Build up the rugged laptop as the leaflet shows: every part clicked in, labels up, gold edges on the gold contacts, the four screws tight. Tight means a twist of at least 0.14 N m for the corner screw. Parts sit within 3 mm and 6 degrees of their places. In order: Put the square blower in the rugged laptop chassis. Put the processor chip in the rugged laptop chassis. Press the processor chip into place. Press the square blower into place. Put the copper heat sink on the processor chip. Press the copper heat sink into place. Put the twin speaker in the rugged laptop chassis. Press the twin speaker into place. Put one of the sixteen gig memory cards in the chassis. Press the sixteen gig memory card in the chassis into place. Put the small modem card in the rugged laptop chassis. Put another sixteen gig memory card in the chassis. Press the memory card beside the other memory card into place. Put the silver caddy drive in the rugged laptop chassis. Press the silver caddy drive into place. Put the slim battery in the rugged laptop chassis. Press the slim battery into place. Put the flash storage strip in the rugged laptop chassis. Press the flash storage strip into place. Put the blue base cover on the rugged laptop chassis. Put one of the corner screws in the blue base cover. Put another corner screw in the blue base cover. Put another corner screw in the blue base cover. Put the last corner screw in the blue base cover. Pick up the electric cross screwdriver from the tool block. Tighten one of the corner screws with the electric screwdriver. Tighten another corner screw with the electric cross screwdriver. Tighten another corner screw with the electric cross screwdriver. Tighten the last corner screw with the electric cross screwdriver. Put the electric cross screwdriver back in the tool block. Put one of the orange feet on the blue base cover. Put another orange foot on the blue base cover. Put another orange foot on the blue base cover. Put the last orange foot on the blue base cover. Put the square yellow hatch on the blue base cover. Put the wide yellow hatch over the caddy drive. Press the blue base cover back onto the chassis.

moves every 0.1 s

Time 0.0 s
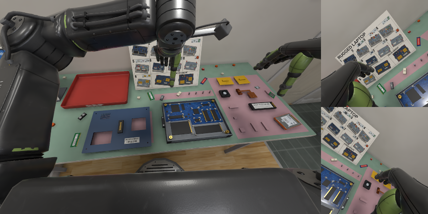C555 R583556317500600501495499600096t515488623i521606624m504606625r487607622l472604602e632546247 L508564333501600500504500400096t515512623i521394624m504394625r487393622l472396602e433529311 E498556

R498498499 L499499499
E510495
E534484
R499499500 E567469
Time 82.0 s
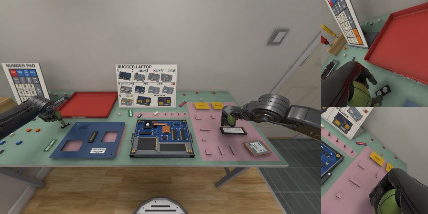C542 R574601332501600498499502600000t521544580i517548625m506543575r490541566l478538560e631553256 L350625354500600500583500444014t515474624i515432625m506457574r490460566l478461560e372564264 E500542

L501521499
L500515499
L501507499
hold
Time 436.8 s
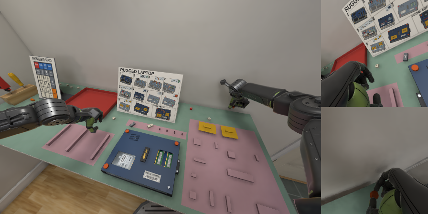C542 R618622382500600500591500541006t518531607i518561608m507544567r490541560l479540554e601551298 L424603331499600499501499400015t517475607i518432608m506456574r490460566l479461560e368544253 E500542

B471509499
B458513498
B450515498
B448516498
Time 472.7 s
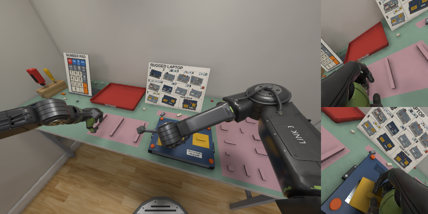C542 R506621324500600500514500599002t517533607i520555607m507545562r490543556l478542551e575549311 L425603331500600500501500400015t517475607i518432608m506456574r490460566l479461560e369544254 E500542

Ri500495498
hold
hold
hold
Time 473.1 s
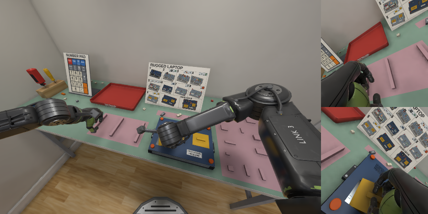C542 R506621324500600500514500599002t517533607i520555608m507545562r490543556l478542551e575549311 L425603331500600500501500400015t517475607i518432608m506456574r490460566l479461560e369544254 E500542

hold
R502498499
hold
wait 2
Lt503498501i499496502m500500501
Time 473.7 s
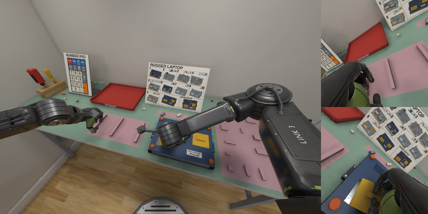C542 R506621324500600500514500599002t517533607i520555608m507545562r490543556l478542551e575549311 L425603331500600500501500400015t517475607i518432608m506456574r490460566l479461560e369544254 E500542

Lt524487503i499483509m499501515r500501507l500501501
Lt542468496i501457508m497471545r498493532l499500516
Lt544451482i504440494m497418543r494453553l492480539
Lt523443470i508451485m499399513r491408532l482437536
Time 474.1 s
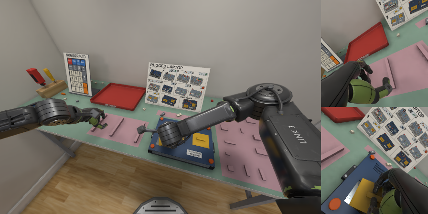C542 R506621324500600500514500599002t517533607i520555608m507545562r490543556l478542551e575549311 L425603331500600500501500400024t560446605i518388617m504427622r488451602l479460580e369544254 E500542

Lt495449469i508474485m501425485r493410501l481423511
Lt489470481i506491492r499447482l485442488
Lt492489492i501500501m500494495
Lt498507506i494523517m499522513r502506504l498495496
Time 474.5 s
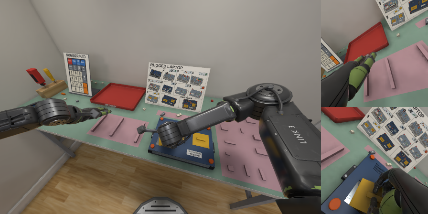C542 R506621324500600500514500599002t517533607i520555608m507545562r490543556l478542551e575549311 L425603331500600500501500400025t559398574i526362602m504352608r482362604l458382590e369544254 E500542

Lt494522513i491555527m499569515r502543517l503519511
Lt483535513i493577519m501596481r505585497l513561509
Lt471543502i498563505m503574454r506584460l518574482
Rt501504496i500495497 Lt472536494i500534498m502533455r506550451l514554458
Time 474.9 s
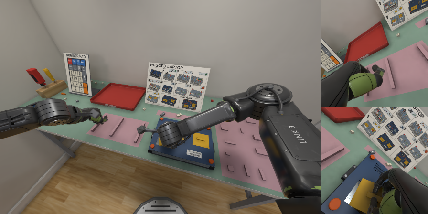C542 R506621324500600500514500599002t517533607i520555608m507545562r490543556l478542551e575549311 L425603331500600500501500400000t542431588i516438628m505450597r488447602l468442597e369544254 E500542

Lt480524493i500510498m501506479r502513469l510519463
Lt490509497i500504499m500501494
Lt497504499i500502499m500500497r500500494l501500495
R511494500500499500500 L513501498500501500500t498502499i501505499
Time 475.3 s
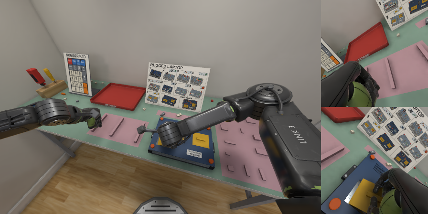C542 R506621324500600500514500599002t517534606i519557608m507545562r490543556l478542551e575549311 L425603331500600500501500400000t522454581i517449625m506456575r490460570l478461560e369544254 E500542

R530485502500498500500 L535505495500503500500t499502499m500500499r500500496e508497525
R546481504500497501500 L551508493500505500500i501504499e516493539
R553484504500497501500 L557509492500505500500i500501500e523490546
R555487504499497500500 L556508492501505500500e528491547
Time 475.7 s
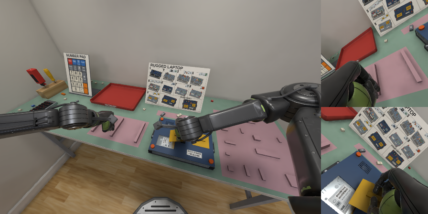C542 R523615326500600500511500599002t517534606i519557608m507545562r490543556l478542551e595544302 L443607329500600500495500400000t521455580i518453624m506456574r490460566l478461560e375541269 E500542

R553487504499497500500 L554508492501505500500e533492547
R552487504500496500500 L553509492500505500500
R553487504500496500500 L553509493500505500500
R553487504500497500500 L554509493500505499500
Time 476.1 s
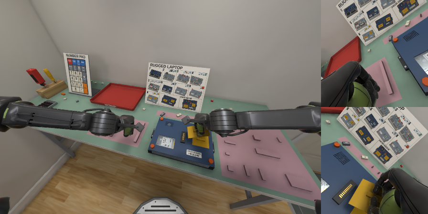C542 R545609329500600500505500600002t517534606i519557608m507545562r490543556l478542551e617542282 L466611326499600500487500401000t521456580i517452625m506456574r490460566l478461560e391539290 E500542

R553488503500497500500t501503498i501493495 L554509493500505499500e549503538
R553488503500497500500 L554509493500505500500e551503534
R553487504500497500500 L554509493501505500500e552507530
R540490503500497500500 L552510492501505500500e552510524
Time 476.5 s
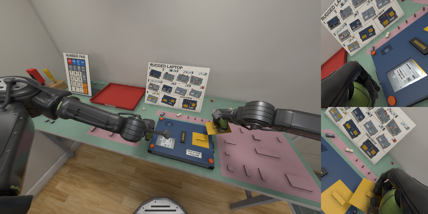C542 R569604331500600500501500600002t518534607i519556608m507545562r490543556l478542551e629546259 L490615323499600500480500402000t521456580i517452625m506456574r490460566l478461560e412541305 E500542

R518494502 L549510493501505499500e549510518
L536510495500504499500
R498497500 L516503498
L501500499
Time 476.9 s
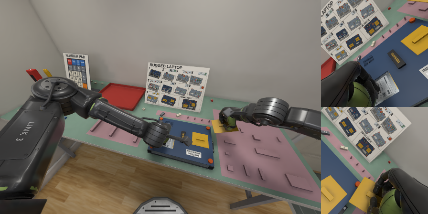C542 R573603332500600500499500600002t518533607i520556607m507545562r490543556l478542551e630547255 L505619321500600500475500403000t521456580i517452625m506456574r490460566l478461560e427544310 E500542

hold
hold
Rt500504497i500494498
hold
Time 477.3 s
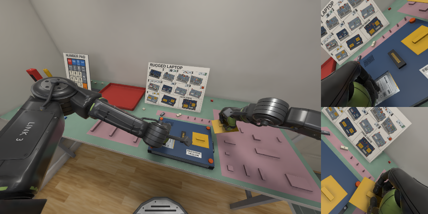C542 R573603332500600500499500600002t518533607i519556607m507545562r490543556l478542551e630547255 L505619322500600500475500403000t521456580i517452625m506456574r490460566l478461560e427544310 E500542

R498499500 L498499500
hold
hold
hold
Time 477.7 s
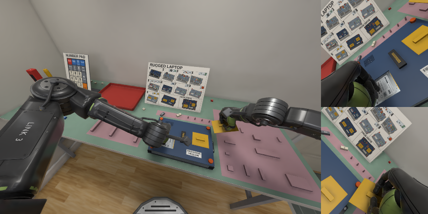C542 R573603332500600500500500600002t517533607i519556608m507545562r490543556l478542551e630547255 L505619322500600500475500403000t521456580i517452625m506456574r490460566l478461560e427544310 E500542

L499501499
L499509500
L499516500
L499517499
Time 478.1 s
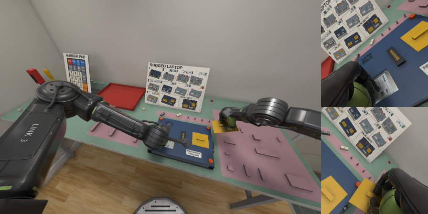C542 R573603332500600500500500600002t517533607i519556608m507545562r490543556l478542551e630547255 L505624322500600500475500403000t521456580i517452625m506456574r490460566l478461560e427547311 E500542

L499515499
L499516497
L499517496
L498517495
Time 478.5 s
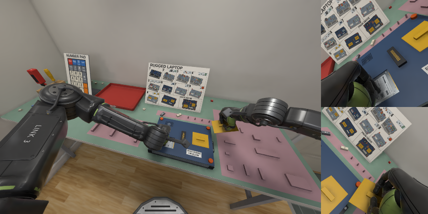C542 R573603332500600500500500600002t517533607i519556608m507545562r490543556l478542551e630547256 L505624324501600503475503403000t521456580i518457623m506456574r490460566l478461560e428550312 E500542

L497517495
Li499494502
Li499493503
L497516494
Li499492503
